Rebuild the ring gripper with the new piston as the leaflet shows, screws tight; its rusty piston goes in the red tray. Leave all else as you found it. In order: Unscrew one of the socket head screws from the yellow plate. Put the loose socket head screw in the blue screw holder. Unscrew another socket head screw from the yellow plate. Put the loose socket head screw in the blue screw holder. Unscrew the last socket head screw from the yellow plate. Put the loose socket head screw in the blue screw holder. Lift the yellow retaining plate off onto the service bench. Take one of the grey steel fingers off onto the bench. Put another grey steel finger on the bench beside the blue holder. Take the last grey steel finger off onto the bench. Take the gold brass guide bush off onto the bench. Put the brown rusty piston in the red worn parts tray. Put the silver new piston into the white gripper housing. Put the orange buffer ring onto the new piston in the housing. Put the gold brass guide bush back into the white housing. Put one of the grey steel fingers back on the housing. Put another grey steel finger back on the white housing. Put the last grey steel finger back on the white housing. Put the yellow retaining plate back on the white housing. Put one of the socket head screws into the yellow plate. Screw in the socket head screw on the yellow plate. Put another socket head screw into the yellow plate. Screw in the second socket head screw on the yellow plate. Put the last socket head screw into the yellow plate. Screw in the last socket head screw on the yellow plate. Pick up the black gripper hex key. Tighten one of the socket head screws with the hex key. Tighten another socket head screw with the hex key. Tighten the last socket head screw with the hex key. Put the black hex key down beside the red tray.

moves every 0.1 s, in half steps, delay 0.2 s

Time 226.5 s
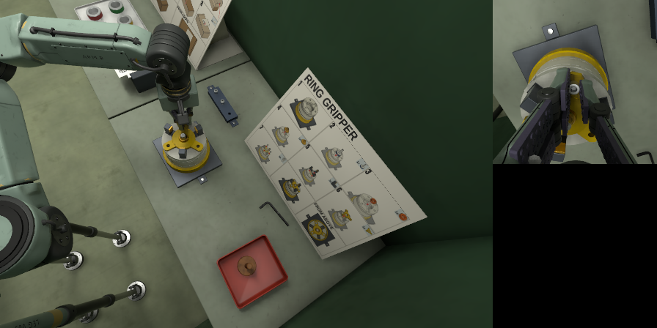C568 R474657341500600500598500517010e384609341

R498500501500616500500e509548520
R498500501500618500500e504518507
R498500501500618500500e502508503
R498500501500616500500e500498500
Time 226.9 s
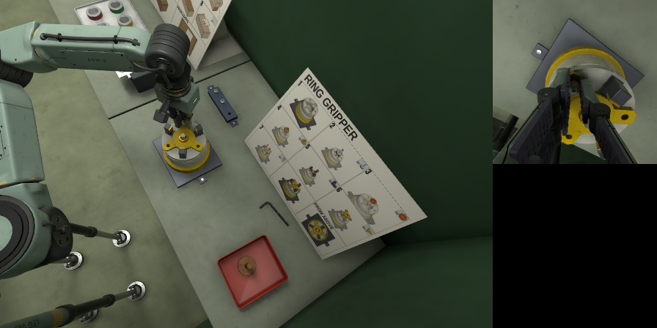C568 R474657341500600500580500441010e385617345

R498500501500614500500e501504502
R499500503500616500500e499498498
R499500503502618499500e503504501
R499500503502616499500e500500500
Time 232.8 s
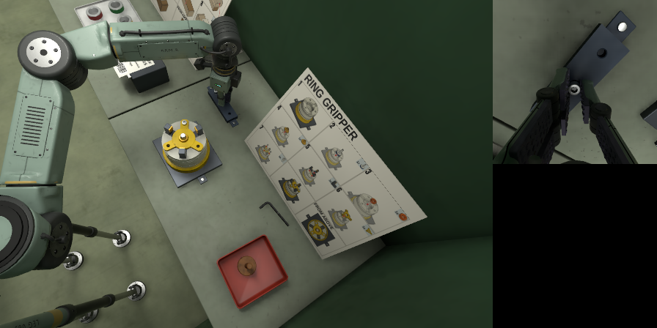C568 R499679374500600500466500406011e413618348

R500474500
R500448500
R500426500e505466488
R498416497e505460485
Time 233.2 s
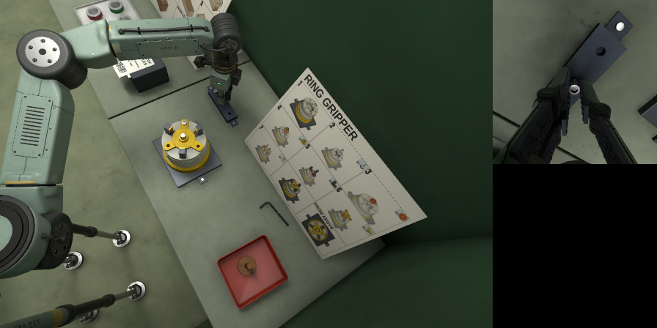C568 R499674374500600500466500406010e413616347

R496416486500492500500e501474490
R493422472500476500500e493480492
R484440454500442500500e480466486
R479452433500408500500e466450478
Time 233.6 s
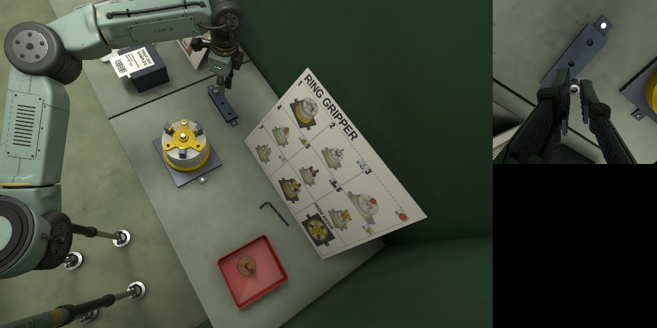C568 R498656371501600500474500404010e412609345

R476466424498396501500e464448475
R476472419497396502500e465476488
R476478419497398502500e469506502
R476478419497398499500e473512505
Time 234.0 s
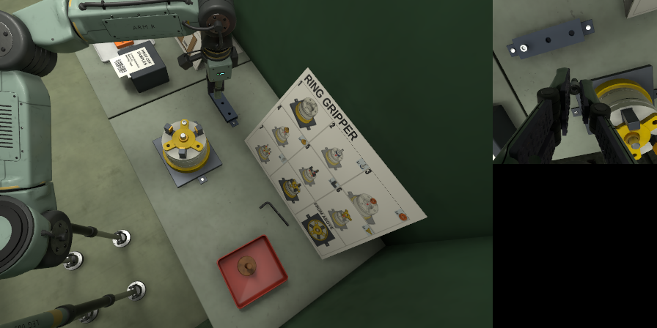C568 R493648356500600501544501410010e405600341

R476476419497398499500e476510503
R475476417498398501500e483510503
R476482424498400501500e489512504
R477494430498396501500e493516509
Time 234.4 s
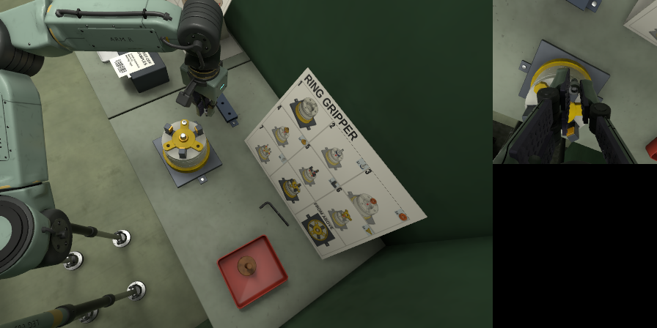C568 R488642338500600501594500465010e399602341

R483510443497412499500e490508503
R488530460497452499500
R493544476498486501500
R497548488
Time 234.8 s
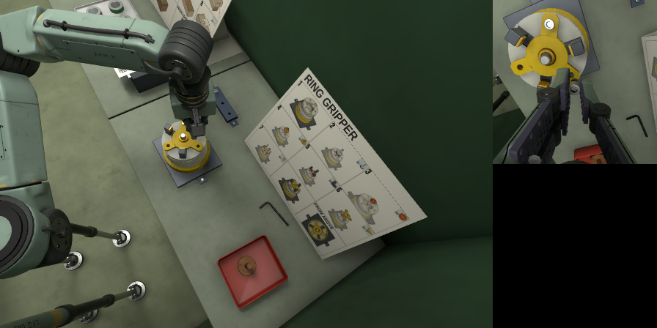C568 R484644326500600501597499523010e397603342

R501536497
R500518500
hold
R500500500
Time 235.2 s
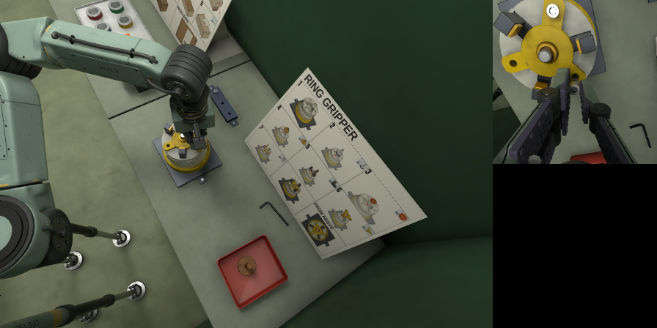C568 R483652324500600500597500525010e397607343

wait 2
R501504502
R501506502
R501510502
R500512500
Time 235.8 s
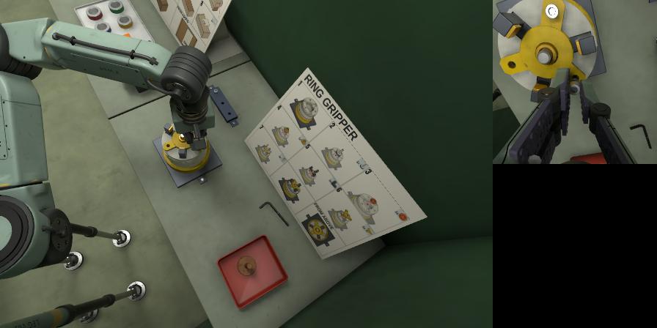C568 R483653324500600500597500524010e397607343

R500512500
R500510500
R499512498
R499512498
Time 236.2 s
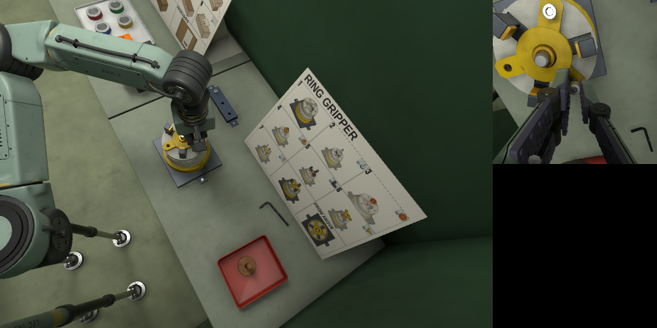C568 R484655325500600500597500524010e396608344

R500510500
hold
hold
R500504500500550500500e502520508
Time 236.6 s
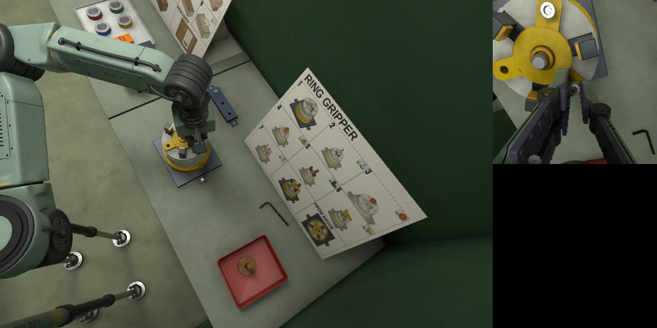C568 R484657324500600500597500524010e396609344

R500504500500600500500
R500504500500618500500e512552521
R500504500500620500500e505522509
R500504500500620500500e502510503
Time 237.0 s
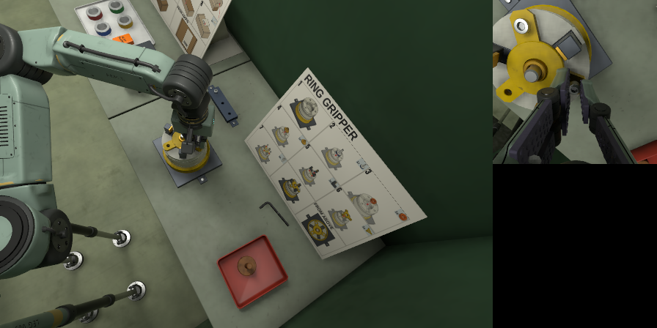C568 R484657324500600500594500467010e398616347

R498504501500622500500e500502500
R498504501500622500500e500500500
R498504501500622500500e500502500
R498504501501622502500e500500500
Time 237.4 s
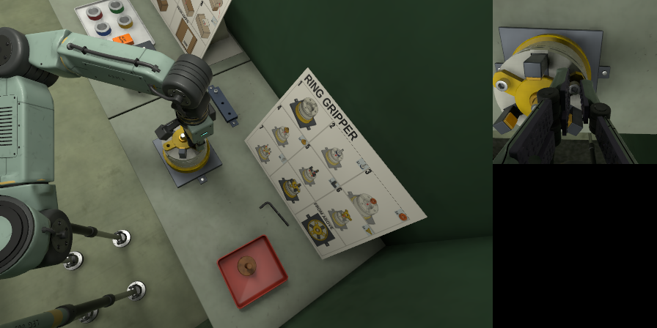C568 R484657324500600500534500406010e398616347

R498504501501622502500e501504502
R499504503500624500500e497496499
R499504503500622500500e499508503
R499504503502622499500e500504500
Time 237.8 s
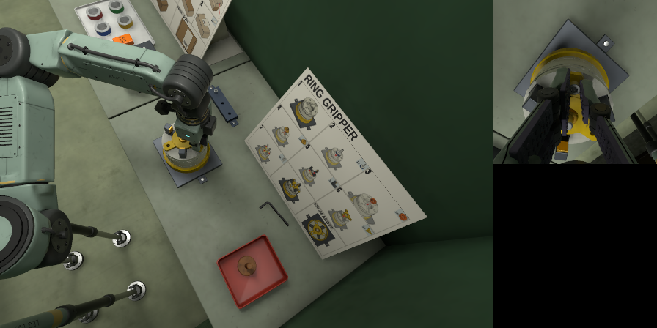C568 R484657324500600499448500415010e399617347

R499504503502622499500e500504500
R499504503502622499500e497498499
R501504502502624499500e497496499
R501504502500622500500e501504502
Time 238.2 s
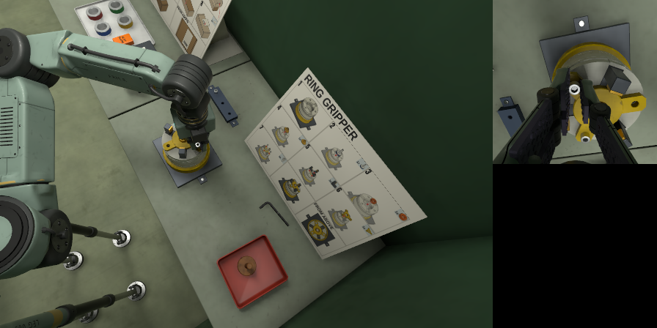C568 R483657324500600500401500488010e399617347

R501504502500620500500e500500500
R501504502500622500500e501506502
R501504502502620499500e497500499
R501504502500624500500e503514505
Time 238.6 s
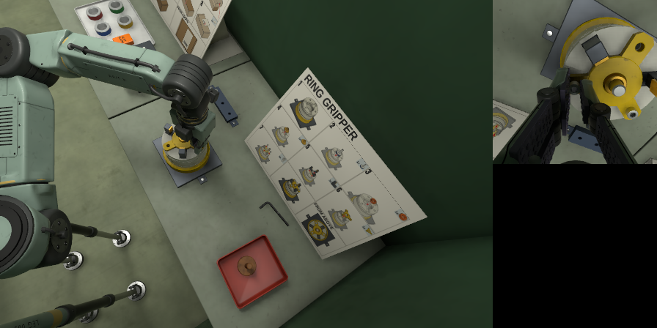C568 R483657324500600500428500569010e399617347

R500504500500614500500e511532510
R502504499500572500500
R502504499500526500500
R502504499500506500500
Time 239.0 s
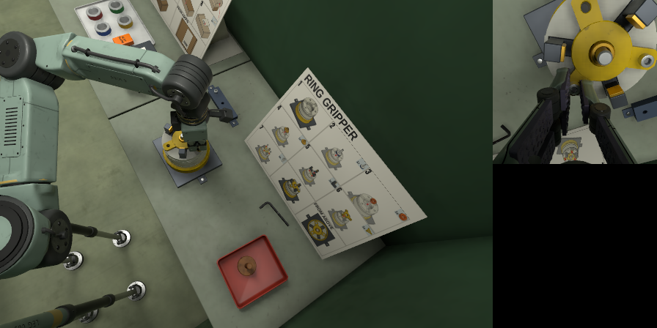C568 R483657324500600500494500600010e400621349

hold
R500500500500500500500
hold
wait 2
R500500500500500500510
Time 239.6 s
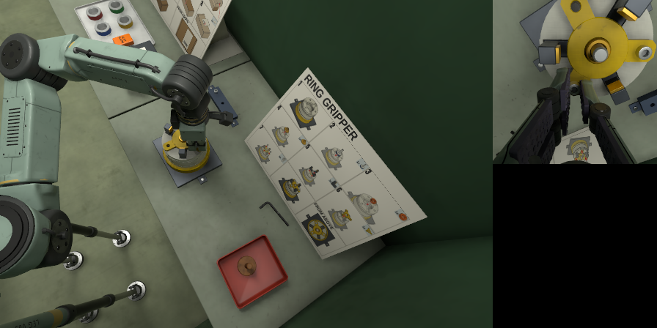C568 R483657324500600500497500600010e400622349

R500500500500500500508
hold
hold
R500500500500496500500
R502502499500462500500
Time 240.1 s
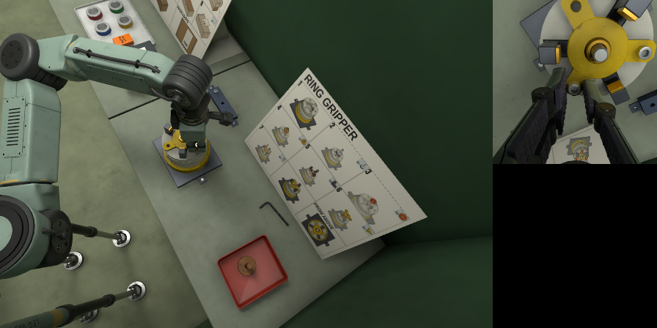C568 R483657324500600500497500600019e400622349

R502502499500416500500e488470491
R500502500500390500500e481452483
R498500501499384498500e479448480
R500500500499382498500e482448478
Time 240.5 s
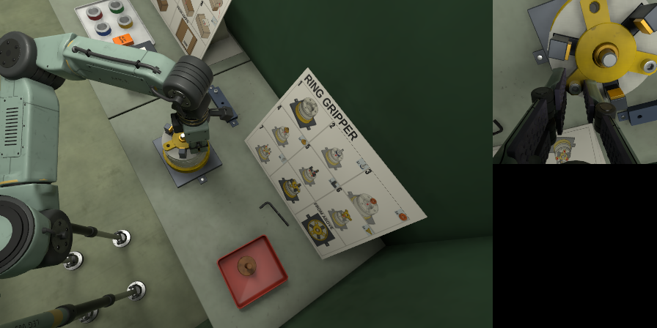C568 R484657324500600500457500590019e398616347

R500500500500380500500e490470487
R500500500498382501500e498492497
R500500500499382498500e501504502
R500500500500382500500e498502501
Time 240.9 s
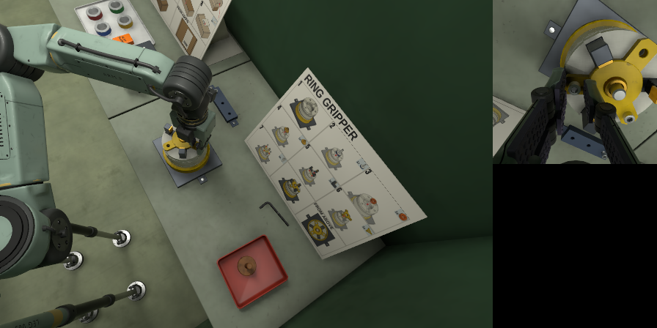C568 R483657324500600500403500524019e396609344

R500500500500384500500e499496498
R500500500500382500500e500500500
R500500500500382500500e501502502
R500500500500382500500e500500500
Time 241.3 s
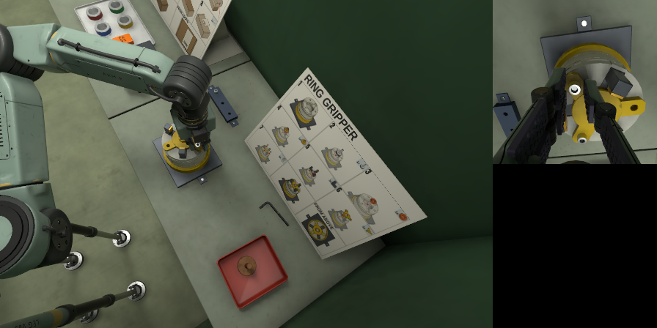C568 R483657324500600500420500441019e396609344

R500500500500380500500e501504502
R500500500500380500500
R500500500498382501500e500498500
R500500500500384500500e503510505
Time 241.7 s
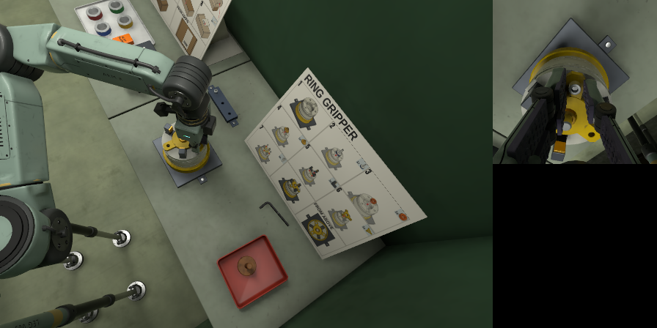C568 R483657324500600500495500400019e396608344

R500500500500380500500e501504502
R500500500500380500500e500502500
R500500500500384500500e498494497
R500500500499384498500e499498498
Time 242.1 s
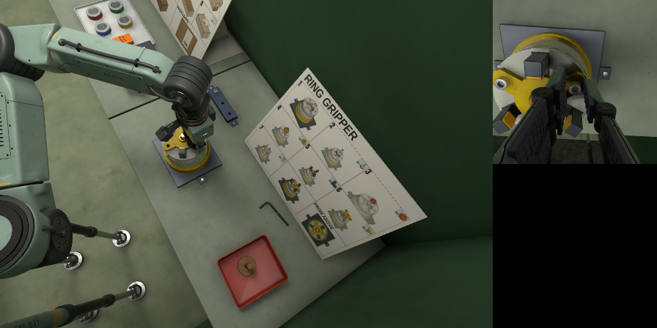C568 R483657324500600500574500433019e396609344

R500500500500384500500e500508504
R500500500500420500500e504516507
R501500502500466500500
R500500500
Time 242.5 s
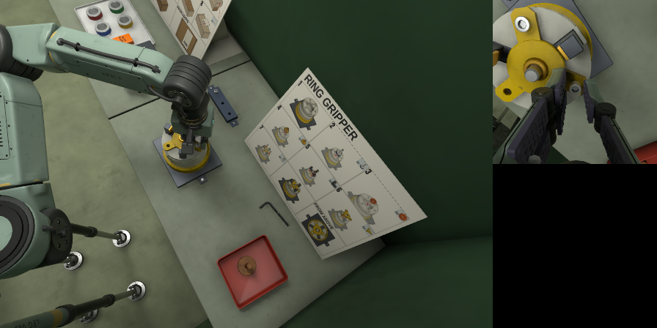C568 R483657324500600500600500509019e396610344

hold
R500500500500502500482
hold
R500500500
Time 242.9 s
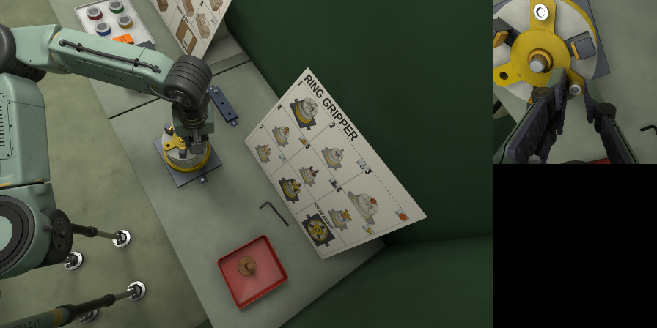C568 R483657324500600500599500516019e396610345

hold
hold
hold
R499500498500502500500
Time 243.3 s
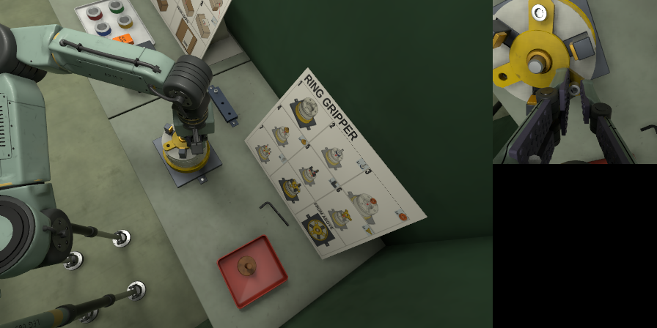C568 R484657324500600500599500515011e397610345

R497500499500540500500
R497500499500586500500
R497500499500612500500e512540516
R497500499500618500500e504516507
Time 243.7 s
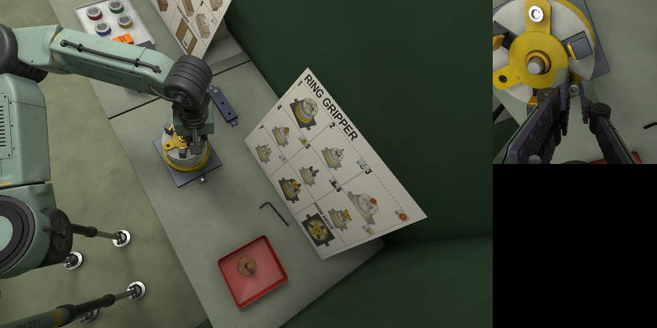C568 R484657324500600500600500495010e398615346

R498500501500620500500e496500500
R498500501500618500500e500502500
R498500501500618500500e498504501
R498500501500618500500e501506502
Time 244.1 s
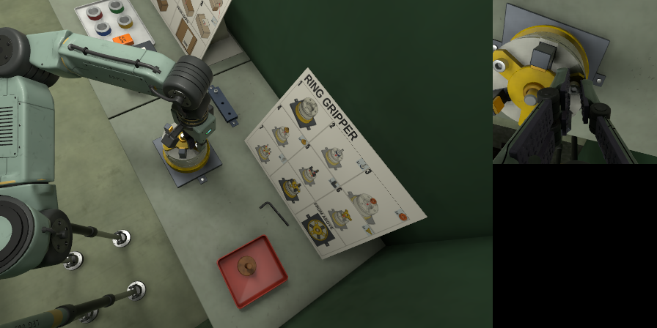C568 R484657324500600500561500420010e399617347

R498500501500618500500e497498499
R499500503500622500500e498502501
R499500503502620499500e497498499
R499500503502618499500e499496498
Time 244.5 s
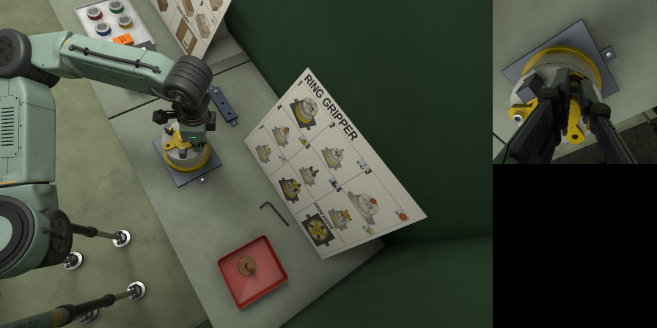C568 R484657324500600500477500403010e399618347

R501500502500616500500e500498500
R501500502500618500500e499494498
R501500502502620499500e501506502
R501500502502620499500e500502500
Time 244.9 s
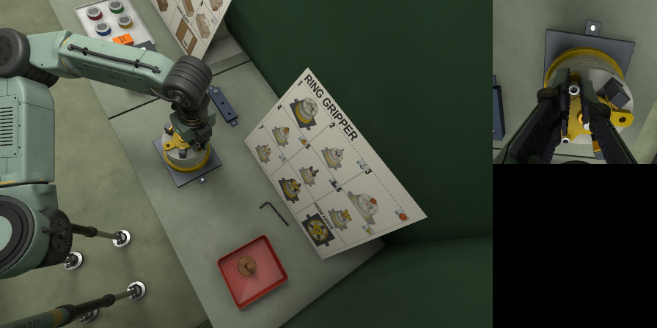C568 R483657324500600500411500455010e398617347

R501500502500618500500e501504502
R503500501500618500500e497496499
R502500499500616500500e500500500
R502500499500616500500e500498500
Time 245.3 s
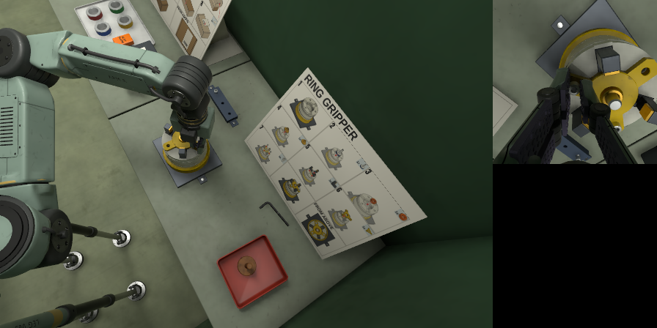C568 R483657324500600500409500542010e399617347

R502500499500616500500e506516506
R502500499500616500500e511530510
R502500499500578500500
R501500497500534500500
